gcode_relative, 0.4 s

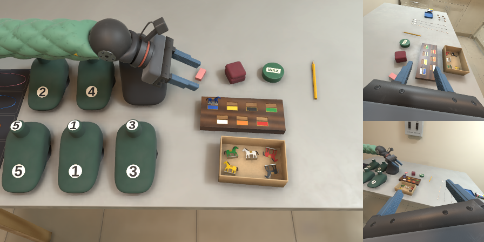R 614 -359 311, 65 73 -23, 75 -56 34, 110. L 762 176 143, 52 -66 -54, -81 -58 -8, 55. Camera 401 -124 722, 36 36 -86, 65 -76 -4

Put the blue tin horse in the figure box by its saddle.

T1 G91 G1 X-0.2 Y-0.3 Z-0.6
T2 G91 G1 X8.2 Y-10.1 Z-32.1 A10.5 B11.0 C2.1 S40.0
